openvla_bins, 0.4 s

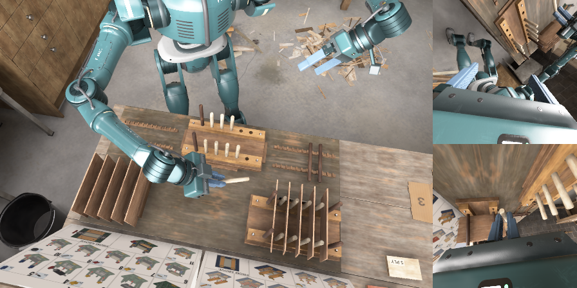R 11 105 771, 69 25 68, -12 -89 44, 11. L 270 -215 765, -68 36 64, -65 11 -75, 110. Base. Camera 874, 0 -44 -90

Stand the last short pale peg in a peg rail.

142 75 115 79 66 109 0 128 128 128 128 128 128 255 128 128 128
